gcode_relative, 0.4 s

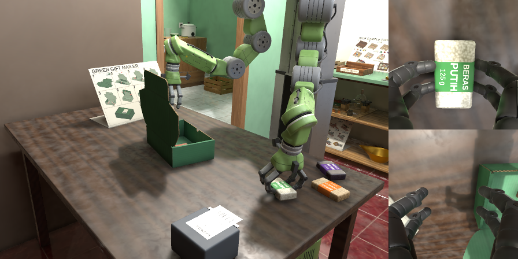R 453 -233 139, 9 0 -100, -1 100 0, 76, tips 18 -46 146, 18 46 147, -18 46 147, -18 -46 146. L 351 408 18, -5 -21 -98, -98 21 0, 51, tips 19 35 141, 18 -31 131, -18 -32 132, -18 35 135. Base. Camera 1003 1071 544, -43 -83 -35, -89 45 2

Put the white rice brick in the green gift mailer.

T1 G91 G1 X0.0 Y0.0 Z0.0 A0.0 B0.0 C0.0 S76.6
T2 G91 G1 X7.9 Y-4.0 Z54.5 A0.0 B0.0 C0.3 S36.0
